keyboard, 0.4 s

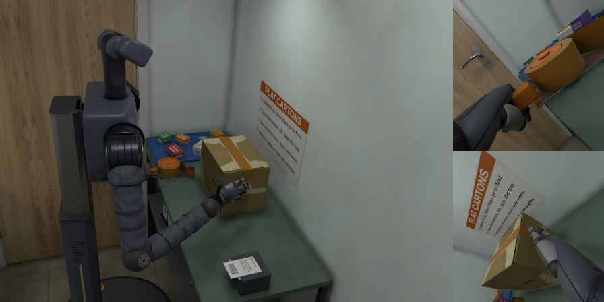R 66 952 1419, -25 3 97, 94 25 24, 29, tips 56 104 74, 27 143 97, 5 151 105, -18 145 98, -40 125 83. L -294 1177 1722, -1 90 43, 4 43 -90, 0, tips 14 -57 112, 20 -40 79, 4 -34 77, -8 -29 75, -19 -29 75. Base. Camera 1153, 4 50 87, 100 -8 0

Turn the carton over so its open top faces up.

L> z7 thumb -10 39 12 index 1 -6 11 middle 0 -5 10 ring -2 -5 11 little -4 -6 9
